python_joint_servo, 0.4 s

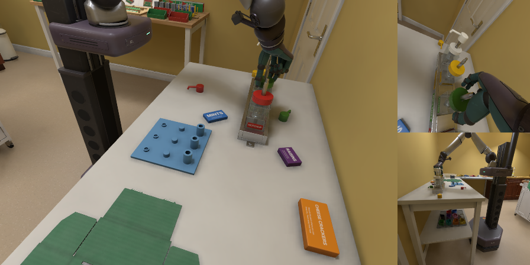R joints 18 48 5 81 44 49 -104, 625 -29 1004, 1 -1 -100, 50 86 0, 67, tips 15 6 124, 24 88 125, 6 87 125, -10 40 66, -22 39 59. Torso joints 781. Base. Camera 582 -708 1289, -18 76 -63, 96 28 7
arm.servo_j([0.307, 0.839, 0.085, 1.410, 0.770, 0.851, -1.813])
arm.gripper.move(0.067)
arm.move_thumb(0.015, 0.006, 0.124)
arm.move_index(0.024, 0.088, 0.125)
arm.move_middle(0.006, 0.087, 0.125)
arm.move_ring(-0.010, 0.040, 0.066)
arm.move_little(-0.022, 0.039, 0.059)
torso.move(0.781)
base.move(0.000, 0.000, 0.000)

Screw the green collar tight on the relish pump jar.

arm.servo_j([0.272, 1.090, 0.137, 0.926, 0.423, 1.489, -2.218])
arm.gripper.move(0.066)
arm.move_index(0.023, 0.088, 0.126)
arm.move_little(-0.021, 0.039, 0.059)
